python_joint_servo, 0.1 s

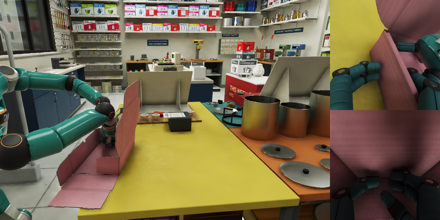R joints 86 28 -50 73 -100 66 59, 587 86 836, 8 59 -80, -99 13 -1, 18, tips 0 -18 130, 12 17 130, -12 17 132. L joints 76 67 -66 98 -78 21 -80, 602 96 852, 43 -73 -53, -51 -68 53, 32, tips 0 33 136, 12 -16 131, -12 -18 130. Torso joints 414. Base. Camera 713 -809 1254, 9 95 -29, 100 -10 0
right.servo_j([1.493, 0.493, -0.874, 1.268, -1.739, 1.154, 1.028])
right.gripper.move(0.018)
right.move_thumb(0.000, -0.018, 0.130)
right.move_index(0.012, 0.017, 0.130)
right.move_middle(-0.012, 0.017, 0.132)
left.servo_j([1.330, 1.164, -1.144, 1.717, -1.357, 0.372, -1.395])
left.gripper.move(0.032)
left.move_thumb(0.000, 0.033, 0.136)
left.move_index(0.012, -0.016, 0.131)
left.move_middle(-0.012, -0.018, 0.130)
torso.move(0.414)
base.move(0.000, 0.000, 0.000)

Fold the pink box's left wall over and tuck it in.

right.servo_j([1.504, 0.477, -0.878, 1.254, -1.743, 1.151, 1.036])
right.gripper.move(0.019)
right.move_index(0.012, 0.017, 0.131)
right.move_middle(-0.012, 0.019, 0.134)
left.servo_j([1.329, 1.156, -1.152, 1.717, -1.369, 0.363, -1.388])
left.move_thumb(0.000, 0.033, 0.137)
left.move_index(0.012, -0.015, 0.131)
left.move_middle(-0.012, -0.016, 0.130)
